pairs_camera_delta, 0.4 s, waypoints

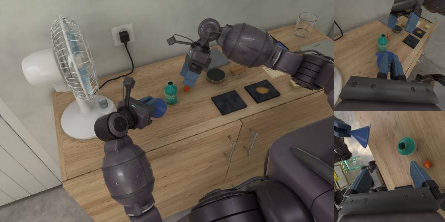R 71 -117 874, -38 85 37, -4 -41 91, 94. L -53 -24 788, 54 -38 75, 83 41 -38, 10. Camera 745, -5 -63 -77

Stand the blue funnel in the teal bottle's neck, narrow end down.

R: position x=-8 y=+7 z=-32 rotation rx=-13.0 ry=-3.6 rz=+10.0 | L: position x=+1 y=-4 z=-30 rotation rx=+13.9 ry=+10.3 rz=-0.4 grip=-1
